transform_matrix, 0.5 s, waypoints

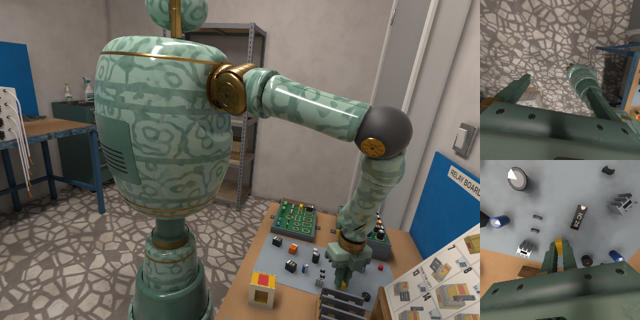R 202 -523 18, 0 0 -100, 78 -63 1, 11. L 365 436 439, 0 -1 -100, 0 -100 1, 110. Base. Camera -448 -634 554, 74 59 -32, 64 -77 7
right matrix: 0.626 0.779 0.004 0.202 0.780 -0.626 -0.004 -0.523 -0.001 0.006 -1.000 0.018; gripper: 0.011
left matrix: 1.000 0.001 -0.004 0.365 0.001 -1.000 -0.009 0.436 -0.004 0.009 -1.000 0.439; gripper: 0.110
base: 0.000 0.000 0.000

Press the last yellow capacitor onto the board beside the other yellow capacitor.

right matrix: 0.621 0.784 0.003 0.203 0.784 -0.621 -0.005 -0.521 -0.002 0.005 -1.000 0.054; gripper: 0.000
left matrix: 1.000 0.001 0.000 0.365 0.001 -1.000 0.000 0.437 0.000 0.000 -1.000 0.439
base: 0.000 0.000 0.001
